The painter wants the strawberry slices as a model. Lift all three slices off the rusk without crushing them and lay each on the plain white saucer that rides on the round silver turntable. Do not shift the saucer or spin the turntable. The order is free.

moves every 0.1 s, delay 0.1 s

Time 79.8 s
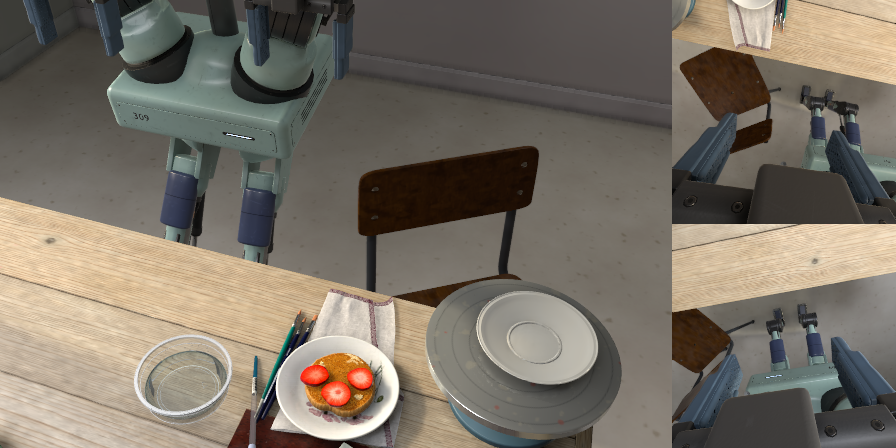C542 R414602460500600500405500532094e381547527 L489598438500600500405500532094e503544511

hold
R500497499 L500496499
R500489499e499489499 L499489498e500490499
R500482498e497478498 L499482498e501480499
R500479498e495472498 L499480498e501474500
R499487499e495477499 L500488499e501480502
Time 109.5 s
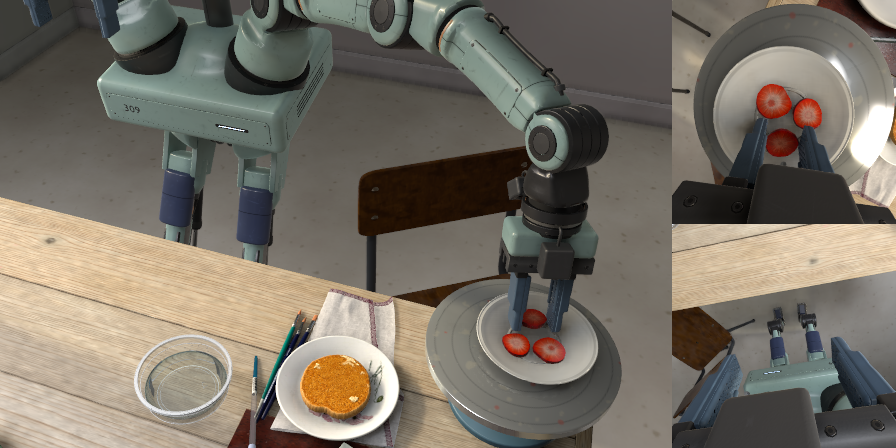C542 R414596460500600500405500532094e380539526 L559653380498596473400499504035e524591462

hold
hold
hold
L500499500500500500507
hold
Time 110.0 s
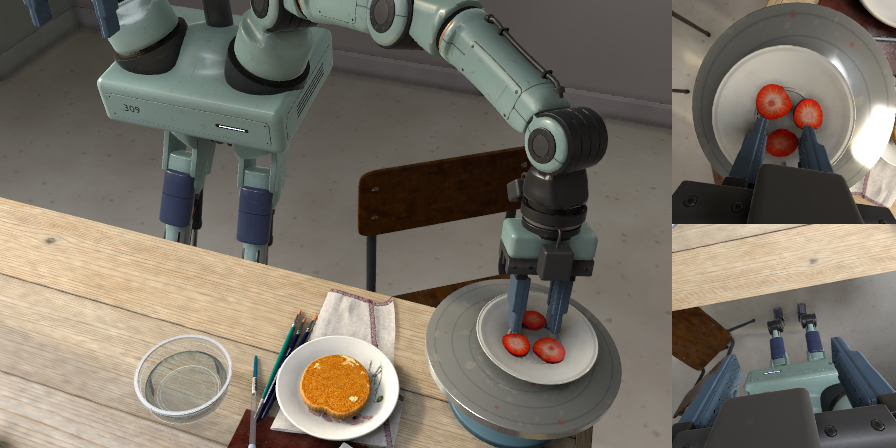C542 R414596460500600500405500532094e380539526 L559654380498596473400499504035e524591462

hold
hold
hold
L500496501
L500490502
L498479506
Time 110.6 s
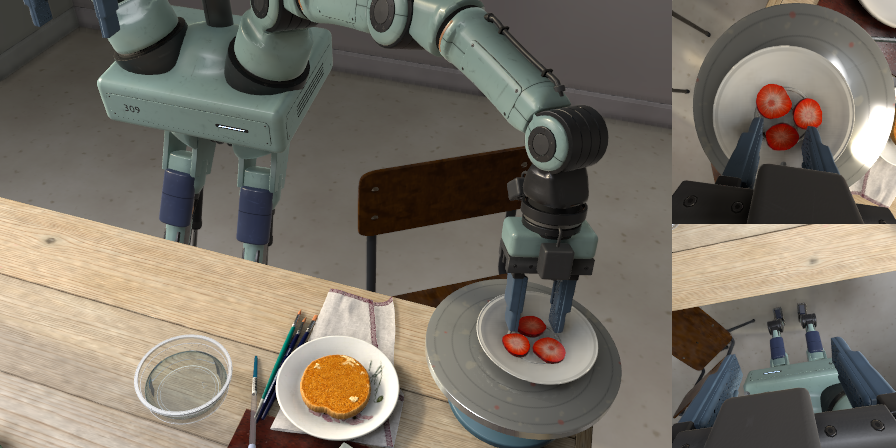C542 R414596460500600500405500532094e380539526 L559653380498596473400499504042e524591462

L495470511
L488463521
L483461529e496440533
L480465533
L481473532
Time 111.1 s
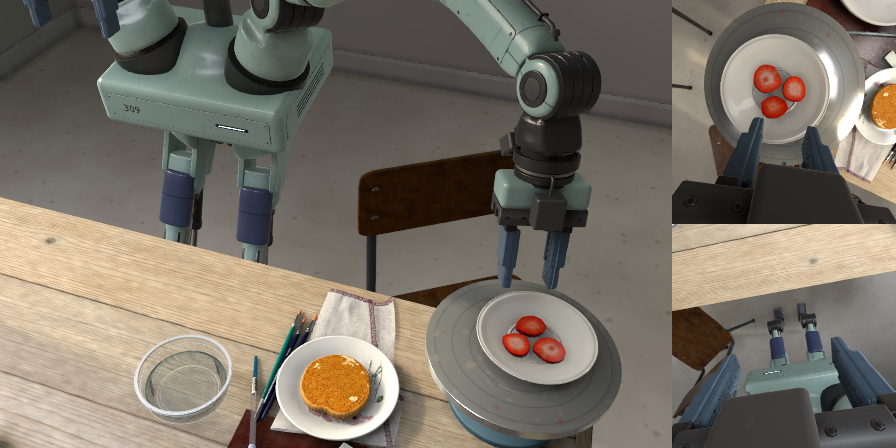C542 R414596460500600500405500532094e380539526 L555639388498596472400499503042e523575469

L485482525
L490489517
L495495509
hold
hold
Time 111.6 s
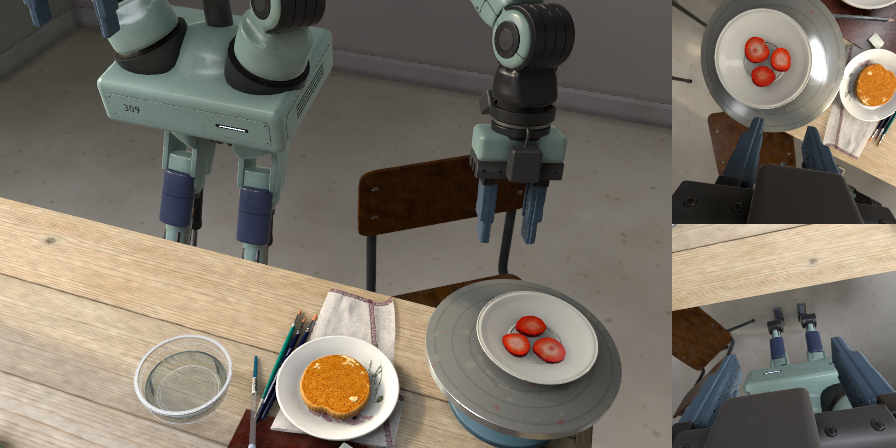C542 R414596460500600500405500532094e380539526 L550632396499596472400500503042e520561479

hold
hold
hold
hold
hold
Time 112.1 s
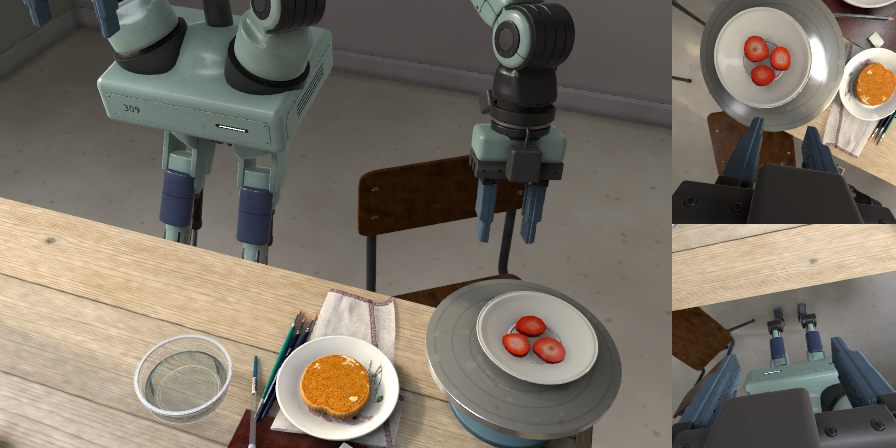C542 R414596460500600500405500532094e380539526 L550632397498596473400499504042e520561479

hold
hold
hold
hold
hold
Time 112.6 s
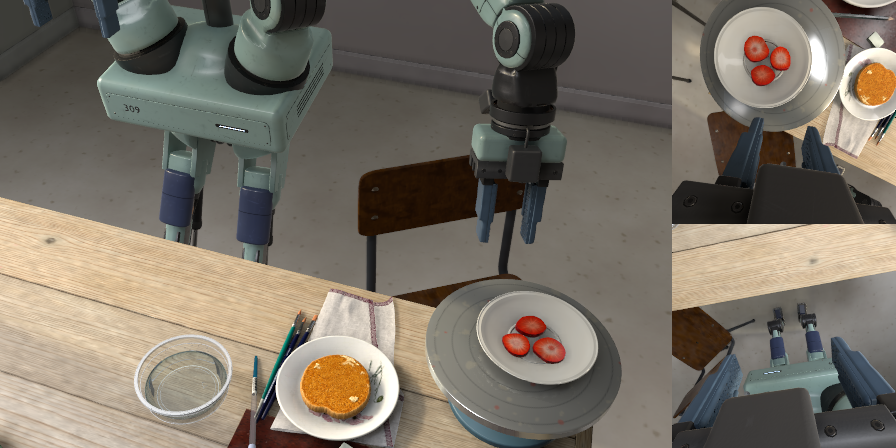C542 R414596460500600500405500532094e380539526 L550632397498596473400499504042e520561479

done
